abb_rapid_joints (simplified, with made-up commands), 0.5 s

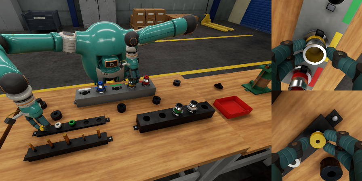R joints 110 85 -88 97 -78 80 -14, 521 -348 41, 0 0 -100, -65 -76 0, 20, tips 0 -19 146, 12 19 147, -12 18 147. L joints 132 64 -87 131 -70 78 -69, 348 98 105, 1 1 -100, -94 -33 -1, 28, tips 0 21 145, 12 -24 146, -12 -23 147. Torso joints 408. Base. Camera 969 -61 549, -74 22 -63, 26 96 3
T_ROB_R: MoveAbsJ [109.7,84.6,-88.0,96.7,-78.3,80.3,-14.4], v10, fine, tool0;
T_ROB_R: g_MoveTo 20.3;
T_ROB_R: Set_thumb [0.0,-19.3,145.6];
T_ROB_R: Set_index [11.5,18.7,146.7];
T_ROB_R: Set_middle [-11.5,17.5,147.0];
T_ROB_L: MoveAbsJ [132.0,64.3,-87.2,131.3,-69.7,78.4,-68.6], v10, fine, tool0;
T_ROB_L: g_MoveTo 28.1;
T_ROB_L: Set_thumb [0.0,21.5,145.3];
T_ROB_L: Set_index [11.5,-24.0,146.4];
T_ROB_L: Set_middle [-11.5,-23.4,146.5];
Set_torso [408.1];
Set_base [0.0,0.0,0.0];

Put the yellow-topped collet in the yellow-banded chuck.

T_ROB_R: g_MoveTo 1.7;
T_ROB_R: Set_thumb [0.0,-6.8,141.1];
T_ROB_R: Set_index [11.5,10.1,143.5];
T_ROB_R: Set_middle [-11.5,8.3,143.7];
T_ROB_L: MoveAbsJ [133.3,64.9,-86.0,130.3,-67.4,79.9,-68.2], v30, fine, tool0;
T_ROB_L: g_MoveTo 41.8;
T_ROB_L: Set_thumb [0.0,29.5,145.3];
T_ROB_L: Set_index [11.5,-30.1,146.4];
T_ROB_L: Set_middle [-11.5,-29.7,146.5];
Set_base [-0.1,0.2,0.0];
